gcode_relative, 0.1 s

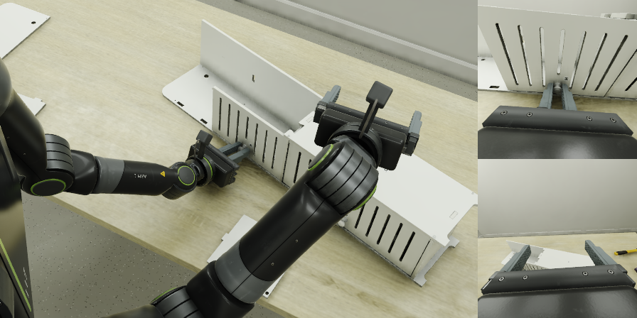R 648 90 485, 62 72 -29, 76 -65 0, 110. L 576 430 35, 83 47 -29, 49 -87 -1, 16. Camera 242 -442 1096, 23 61 -76, 95 -30 5

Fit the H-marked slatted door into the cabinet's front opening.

T2 G91 G1 X0.0 Y0.0 Z0.0 A0.0 B0.0 C0.0 S38.4
